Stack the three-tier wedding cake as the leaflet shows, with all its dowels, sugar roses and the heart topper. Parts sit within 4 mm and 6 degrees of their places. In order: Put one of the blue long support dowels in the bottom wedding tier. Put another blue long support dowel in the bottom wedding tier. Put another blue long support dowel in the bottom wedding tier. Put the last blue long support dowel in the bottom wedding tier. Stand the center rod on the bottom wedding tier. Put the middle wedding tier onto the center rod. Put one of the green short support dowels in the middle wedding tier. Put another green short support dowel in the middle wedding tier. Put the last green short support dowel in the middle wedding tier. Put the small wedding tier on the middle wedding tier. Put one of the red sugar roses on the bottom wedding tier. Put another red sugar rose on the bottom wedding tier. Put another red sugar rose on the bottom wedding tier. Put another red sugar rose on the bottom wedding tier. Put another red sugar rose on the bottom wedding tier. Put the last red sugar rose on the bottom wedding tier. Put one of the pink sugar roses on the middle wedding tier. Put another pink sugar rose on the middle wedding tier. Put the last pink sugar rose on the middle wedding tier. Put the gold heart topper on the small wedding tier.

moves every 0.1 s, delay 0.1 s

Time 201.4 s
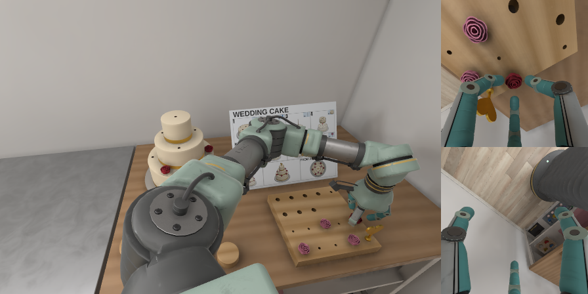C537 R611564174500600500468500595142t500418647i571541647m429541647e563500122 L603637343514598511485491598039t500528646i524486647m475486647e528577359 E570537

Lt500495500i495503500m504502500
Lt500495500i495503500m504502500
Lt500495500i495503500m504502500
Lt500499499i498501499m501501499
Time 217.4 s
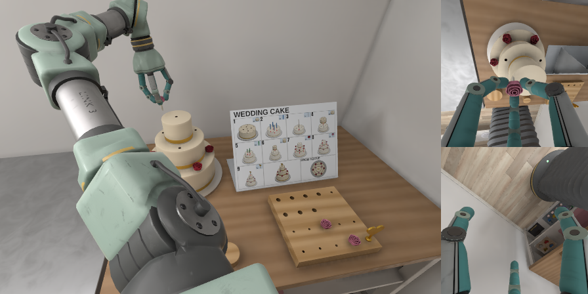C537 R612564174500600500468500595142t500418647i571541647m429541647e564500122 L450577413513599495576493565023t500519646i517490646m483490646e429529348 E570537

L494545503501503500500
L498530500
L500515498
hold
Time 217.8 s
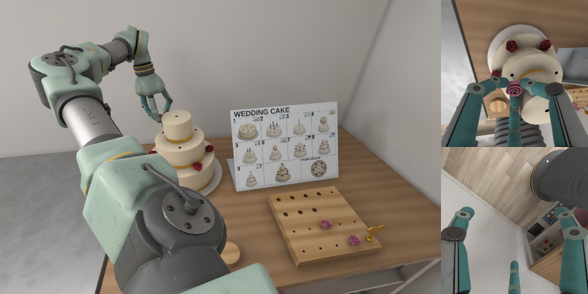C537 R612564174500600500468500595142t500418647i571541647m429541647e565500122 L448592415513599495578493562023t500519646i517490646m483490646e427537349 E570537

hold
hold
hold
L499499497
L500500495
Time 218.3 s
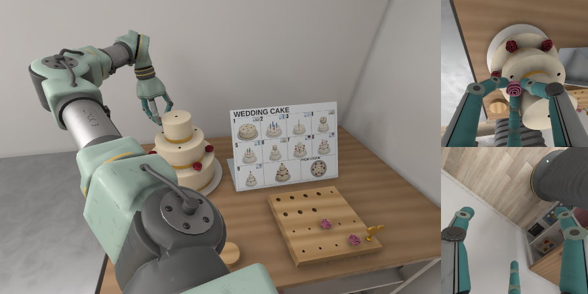C537 R612564174500600500468500595142t500418647i571541647m429541647e564500122 L448593415513599495578493562023t500519646i517490646m483490646e426537349 E570537

L500502494
L499504495
L499507497
L499510498
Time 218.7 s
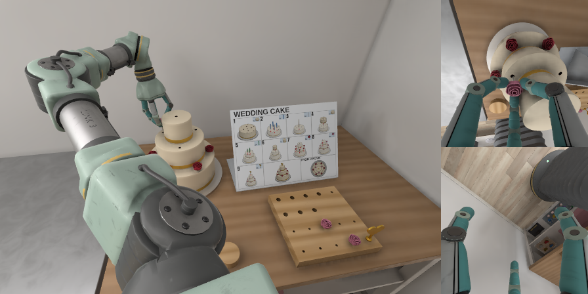C537 R612564174500600500468500595142t500418647i571541647m429541647e565500122 L448594414513599495578493562023t500519646i517490646m483490646e425537348 E570537

L499515499
L499517499
L499512499
hold
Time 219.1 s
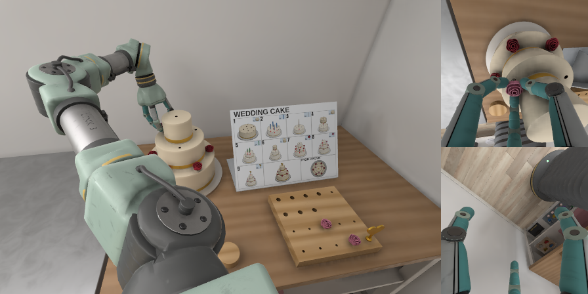C537 R612564174500600500468500595142t500418647i571541647m429541647e565500122 L448600414513599495578493562023t500519646i517490646m483490646e424541348 E570537

hold
hold
Lt500494498i491505496m507504498
Lt500498499i497502499m502501499
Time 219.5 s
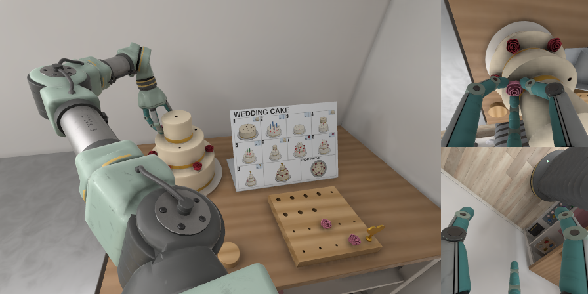C537 R612564174500600500468500595142t500418647i571541647m429541647e565500122 L448601414513599495578493562023t500519646i517490646m483490646e424541348 E570537

Lt500501500i501500500m499500500
L499496499t500502500i502499500m498499500
L498487499t500503500i503499500m497498500
L496477500t500504500i504498500m497498500
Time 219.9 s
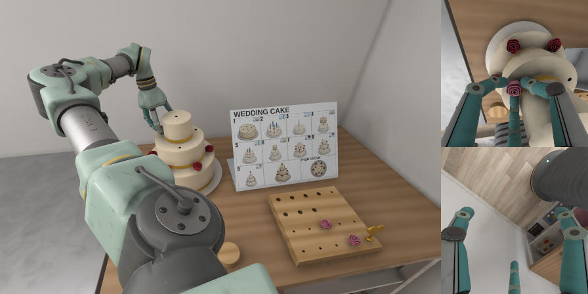C537 R612564174500600500468500595142t500418647i571541647m429541647e565500122 L448601414513599495578493562027t500521647i519489647m481489646e424541348 E570537

L491465501500500501500t500509500i508496500m493496500
L487457502t500508500i507496500
L489452500500501502500e511475502
L495452497
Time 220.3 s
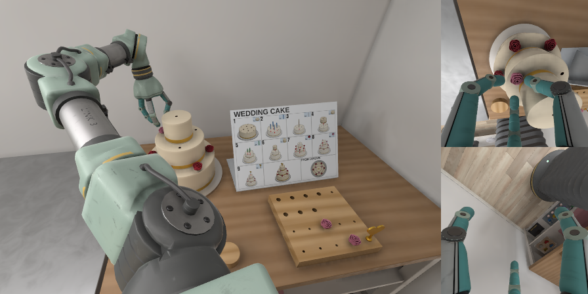C537 R612564174500600500468500595142t500418647i571541647m429541647e565500122 L446591414512599495578493562042t500529647i525486647m475485646e426535348 E570537

L507457490499500502500t500501500
L518464484
L532474476500500502500
L543484471500500502500
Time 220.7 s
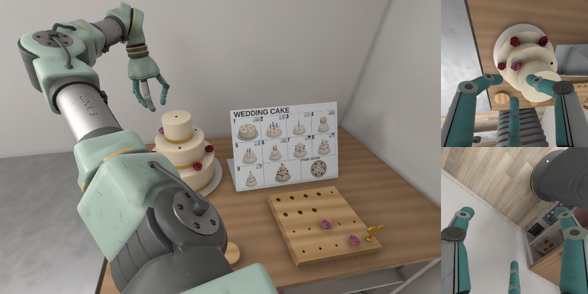C537 R612564174500600500468500595142t500418647i571541647m429541647e565500122 L448575411510599494578496562046t500531647i527484647m473484646e428524345 E570537

L551495467500500502500
L554503466499500502500e495507498
L555510467
L555514468499500501500
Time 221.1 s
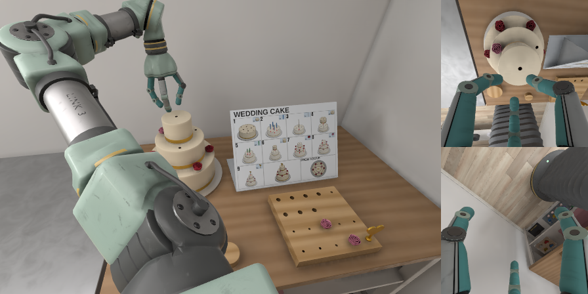C537 R612564174500600500468500595142t500418647i571541647m429541647e564500122 L465573400507600494579498562046t500532647i527484647m473484646e426525344 E570537

L554517469499500502500
L554520468
L553522469500500502500e514521521
L553523470500500501500
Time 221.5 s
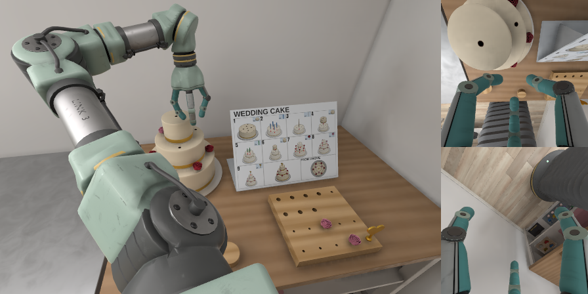C537 R612564174500600500468500595142t500418647i571541647m429541647e564500122 L485580389504600493579501562046t500532647i527484647m473484646e429530349 E570537

L553524470499500502500
L553525471499500502500
L552526471499500502500
L552526471500500502500
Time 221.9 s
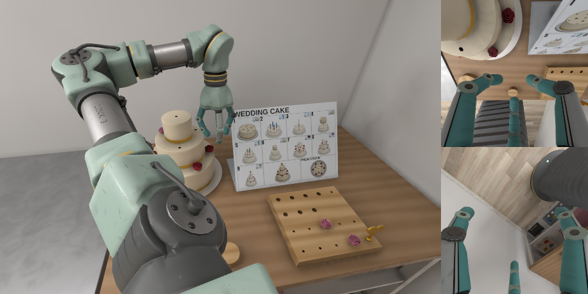C537 R612564174500600500468500595142t500418647i571541647m429541647e564500122 L501588380502600493579503561046t500532647i527484647m473484646e436536356 E570537

L552527471500500502500
L552527472500500502500
L552528472499500502500
L552528472499500502500
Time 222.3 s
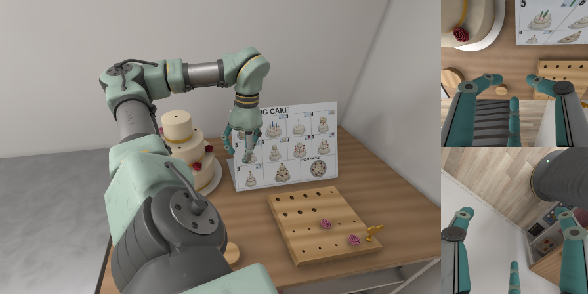C537 R611564174500600500468500595142t500418647i571541647m429541647e564500122 L521599368498600493579506561046t500532647i527484647m473484646e455550368 E570537

L552528472
L552527473500500502500e564544511
L552526473500500502500e565538506
L553526473500500502500
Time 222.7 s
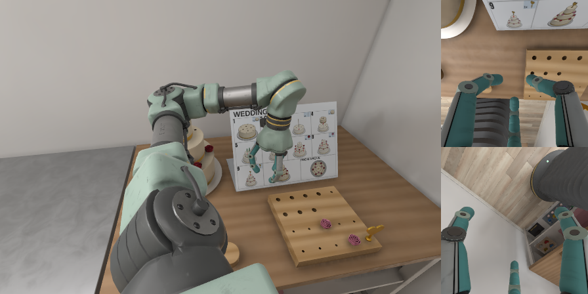C537 R611564174500600500468500595142t500418647i571541647m429541647e564500122 L537608360496600492579508561047t500532647i527484647m473484646e471562371 E570537

L553526473500500502500
L553526473500500502500
L554525473500500502500
L553525474500500502500e561517486
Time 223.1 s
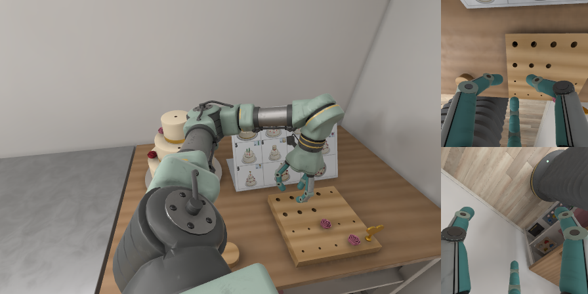C537 R611564174500600500468500595142t500418647i571541647m429541647e564500122 L556618350493599492578511561047t500532647i527484647m473484646e493573371 E570537

L549524476500500502500e557513484
L543522479500500502500e549509484
L531521485e535507487
L518519491e521506491
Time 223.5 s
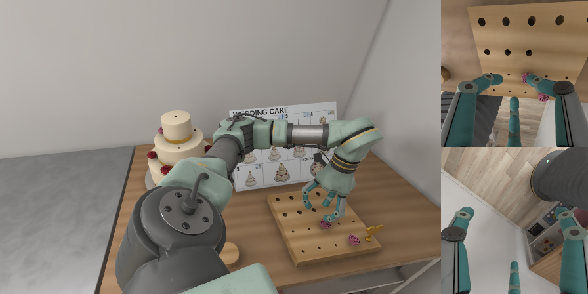C537 R611564174500600500468500595142t500418647i571541647m429541647e563500122 L573627341489599492578514561047t500532647i527484647m473484646e512579365 E570537

L507512496
hold
hold
L499499500
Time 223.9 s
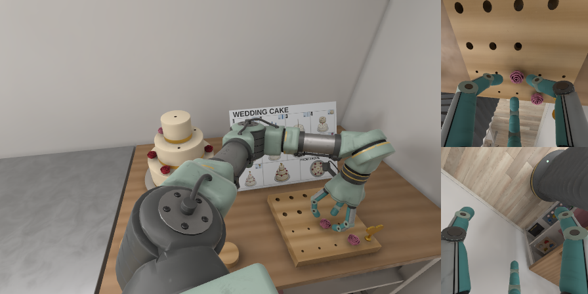C537 R611564174500600500468500595142t500418647i571541647m429541647e563500122 L578633339489599492578514561047t500532647i527484647m473484646e517580363 E570537

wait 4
L499499500
hold
hold
L499506501t500495500i495502500m503502501
L499514501
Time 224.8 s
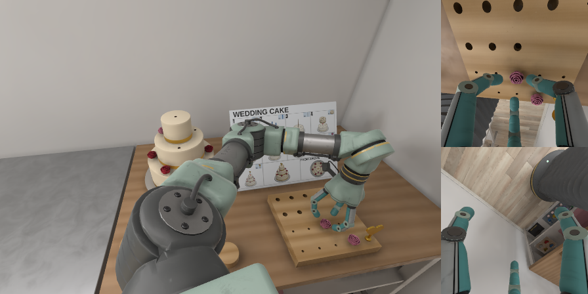C537 R611564174500600500468500595142t500418647i571541647m429541647e563500122 L578633339489599492578514561046t500531647i527484647m473484646e517581363 E570537

L499521501t500495500i495503500m504502500
L499521500t500495500i496503500m505503500
L499514500t500495500i496503500m505503500
Lt500495500i495503500m505503500
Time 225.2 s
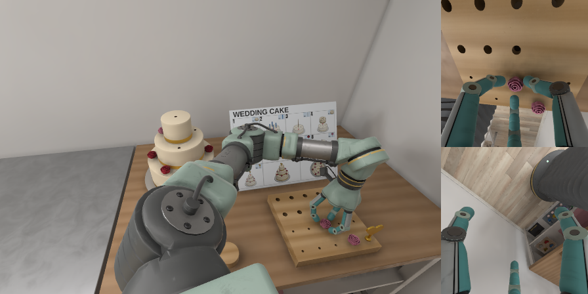C537 R611564174500600500468500595142t500418647i571541647m429541647e563500122 L578639340489599492578514561035t500525647i522487647m477487647e517584362 E570537

L499501499t500495500i495503500m505503500
Lt500495500i495503500m505503500
Lt500498500i497501499m503502499
L499498500t500496497i493504496m507504496
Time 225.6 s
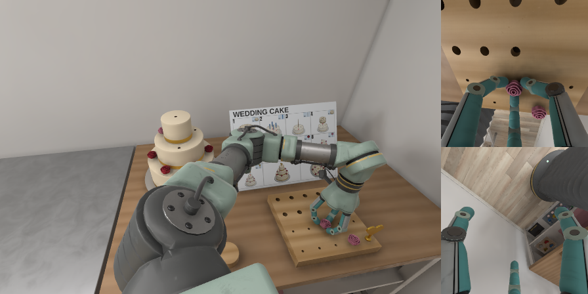C537 R611564174500600500468500595142t500418647i571541647m429541647e563500122 L578641340489599492578514561026t500520647i518490647m482489648e516585362 E570537

L499489500t500492496i489506494m511506494
L499477500t500491496i489506494m512507494
L498465500m511506495
L496461501
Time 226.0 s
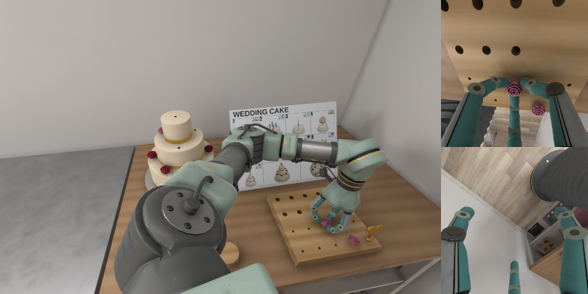C537 R611564174500600500468500595142t500418647i571541647m429541647e563500122 L578638340489599492578514561024t500520646i517490646m482490647e517583362 E570537

L487461506
L477463512
L464467520499501500500
L454470527
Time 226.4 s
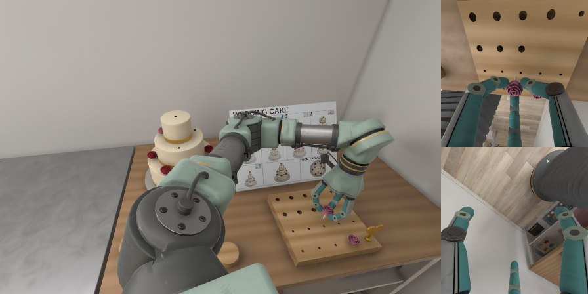C537 R611564174500600500468500595142t500418647i571541647m429541647e563500122 L575625342489599492578514561024t500520646i517490646m482490647e514575366 E570537

L448474532
L446475534
L447477534
L447477534
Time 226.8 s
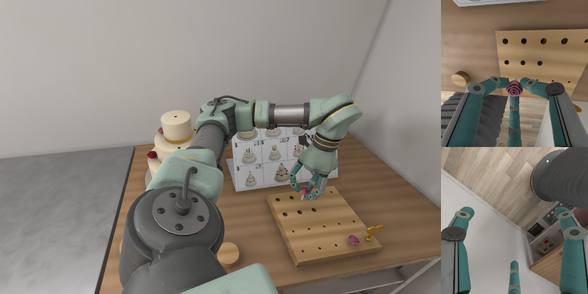C537 R611564174500600500468500595142t500418647i571541647m429541647e563500122 L559615352490599491578514561024t500520646i517490646m482490647e497567371 E570537

L448478535
L448478536500501501500
L448478536
L448477536
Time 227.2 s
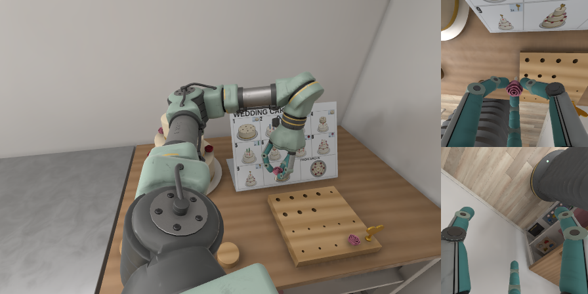C537 R611564174500600500468500595142t500418647i571541647m429541647e564500122 L539607367489599491579514560023t500520646i517490646m482490647e473559372 E570537

L448477537
L449478537
L449478538
L450479538
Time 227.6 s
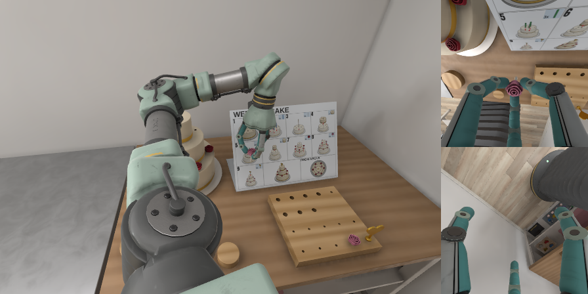C537 R611564174500600500468500595142t500418647i571541647m429541647e564500122 L521599381489599491579514560023t500520646i517490646m482490647e459554369 E570537

L450479539
Re501500501 L450481539e479486491
L449482540501501500500e480481490
L449484540e484477491
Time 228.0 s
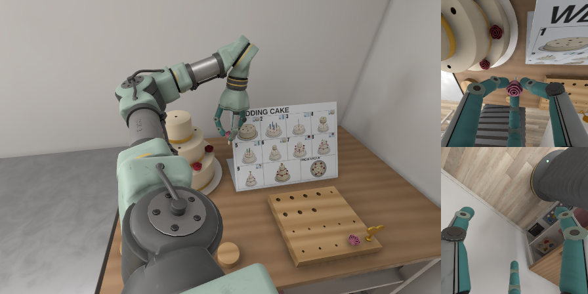C537 R611564174500600500468500595142t500418647i571541647m429541647e564500122 L506593394489599490579514560023t500520646i517490646m482490647e452552367 E570537

L450486541e491474493
L451489541e497475495
L456496538e502481498
L462502532
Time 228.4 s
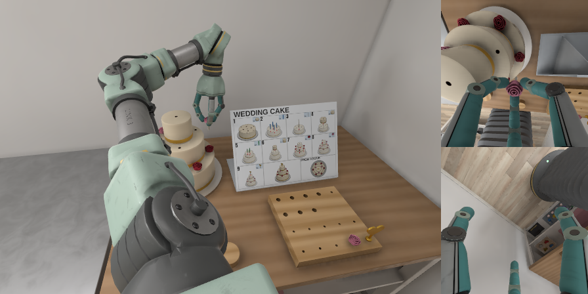C537 R612564174500600500468500595142t500418647i571541647m429541647e564500122 L489589409489599491579514559023t500520646i517490646m482490647e448543364 E570537

L474510522i491506496
L484514512
L494511504
hold
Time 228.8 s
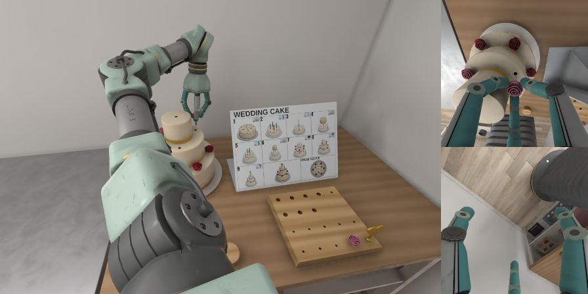C537 R612564174500600500468500595142t500418647i571541647m429541647e564500122 L478593419489599491579514559024t500520646i517491646m483490647e449542364 E570537

hold
hold
hold
hold
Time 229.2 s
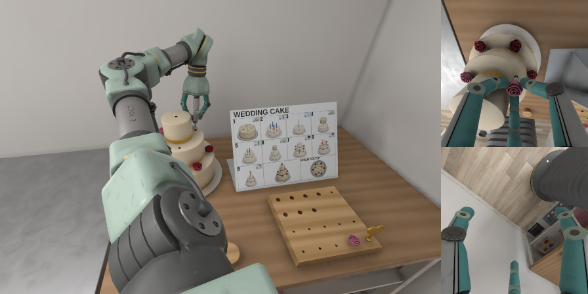C537 R612564174500600500468500595142t500418647i571541647m429541647e564500122 L478593419489599491579514559024t500520646i517491646m483490647e449542364 E570537

hold
hold
L499498497
hold
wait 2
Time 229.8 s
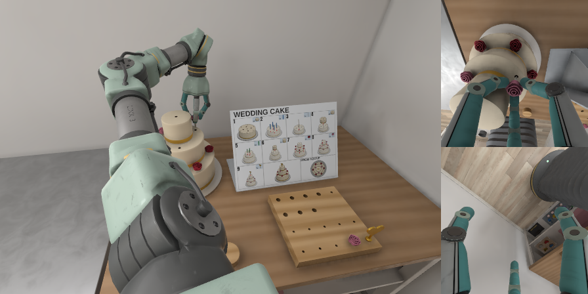C537 R612564174500600500468500595142t500418647i571541647m429541647e564500122 L478593419489599491579514559024t500520646i517491646m483490647e448542364 E570537

hold
L499500496
L499501494
L500503494
L499504496
L500508497
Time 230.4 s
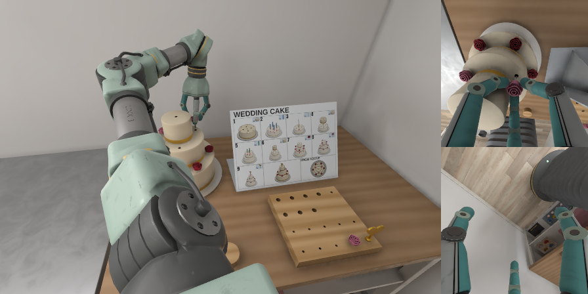C537 R612564174500600500468500595142t500418647i571541647m429541647e564500122 L478594418489599492579514559024t500520646i517491646m483490647e447542363 E570537

L500510498
L500514499i490505495m510507494
L499516499
L499512499
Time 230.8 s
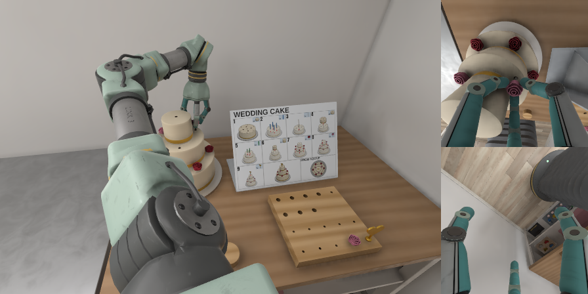C537 R612564174500600500468500595142t500418647i571541647m429541647e564500122 L479599417489599491579514559023t500520646i517491646m483490646e447544363 E570537

hold
hold
hold
Lt500494497i493504497m508505496
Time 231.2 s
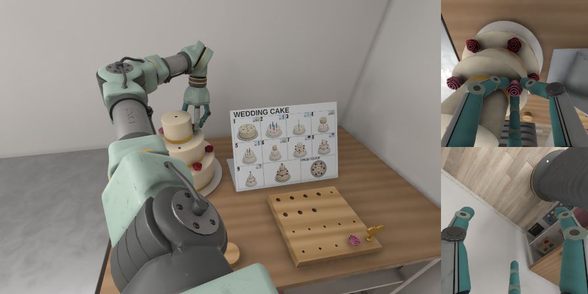C537 R612564174500600500468500595142t500418647i571541647m429541647e564500122 L478601417489599491579514559023t500520646i517490646m482490646e446544363 E570537

Lt500498499i498501499m503502499
Lt500501500i501500500m499500500
L500496499t500502500i502499500m498499500
L501487499t500503500i503498500m497498500
